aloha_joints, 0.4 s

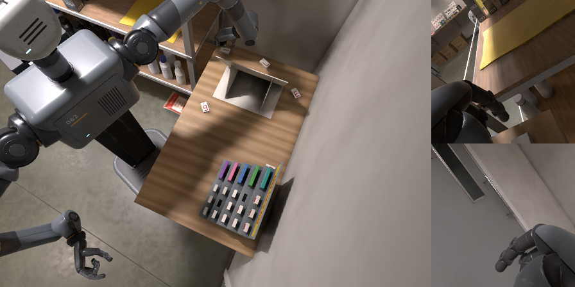R joints 41 83 -122 105 -62 -86 -122, 420 -368 116, 87 44 -21, 47 -87 14, 23, tips 16 19 123, 26 74 125, 6 44 75, -13 40 67. L joints 47 105 -123 84 133 -63 168, 39 660 51, -2 -1 -100, 84 54 -2, 40, tips 17 -8 124, 27 -85 125, 6 -44 75, -13 -40 67. Torso joints 779. Base. Camera 614 0 1145, -21 22 -95, 72 69 0
[0.822, 1.840, -2.151, 1.461, 2.316, -1.096, 2.938, 0.41, 0.017, -0.008, 0.124, 0.027, -0.085, 0.125, 0.006, -0.044, 0.075, -0.013, -0.040, 0.067, 0.722, 1.451, -2.127, 1.828, -1.086, -1.498, -2.121, 0.24, 0.016, 0.019, 0.123, 0.026, 0.074, 0.125, 0.006, 0.044, 0.075, -0.013, 0.040, 0.067, 0.779, 0.000, 0.000, 0.000]

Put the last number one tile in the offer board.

[0.786, 1.767, -2.150, 1.401, 2.363, -1.073, 2.912, 0.41, 0.017, -0.008, 0.124, 0.027, -0.085, 0.125, 0.006, -0.044, 0.075, -0.013, -0.041, 0.066, 0.723, 1.450, -2.126, 1.829, -1.085, -1.497, -2.123, 0.25, 0.016, 0.019, 0.123, 0.025, 0.074, 0.125, 0.006, 0.044, 0.074, -0.013, 0.040, 0.067, 0.779, 0.000, 0.000, 0.000]
